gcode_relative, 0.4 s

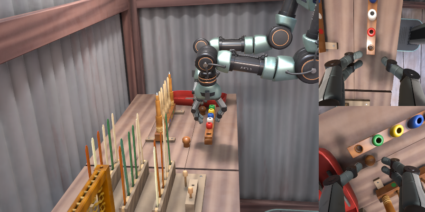R 477 -135 66, 0 18 -98, 36 92 17, 42, tips 0 -30 145, 12 29 146, -12 29 147. L 429 161 107, 0 -22 -98, -100 0 0, 41, tips 0 30 146, 12 -28 147, -12 -28 146. Base. Camera 346 1371 613, 20 -92 -35, -98 -19 -7

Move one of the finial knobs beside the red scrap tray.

T1 G91 G1 X0.5 Y0.2 Z-20.4 A-0.5 B-0.2 C0.0 S42.5
T2 G91 G1 X0.0 Y0.0 Z0.0 A0.0 B0.0 C0.0 S41.2
